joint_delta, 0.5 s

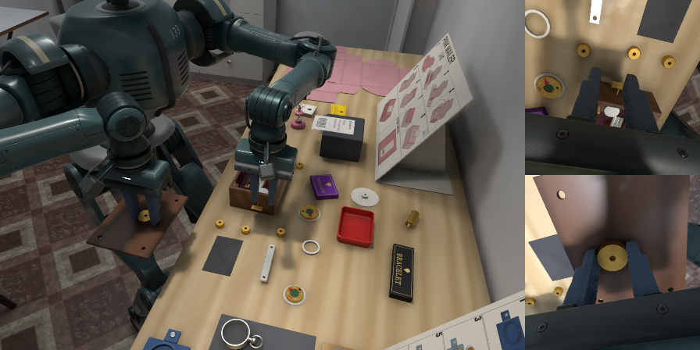R joints 98 62 -91 135 -83 92 -41, 319 -215 133, 0 0 -100, -92 -40 0, 29. L joints 87 11 -83 88 -92 95 12, 443 -19 114, -3 -2 -100, -90 -43 3, 24. Torso joints 330. Base. Camera 804 -472 646, -48 60 -63, 77 64 2

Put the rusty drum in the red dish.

R500500500500500501500471 L473689524789548513583500 B500500500
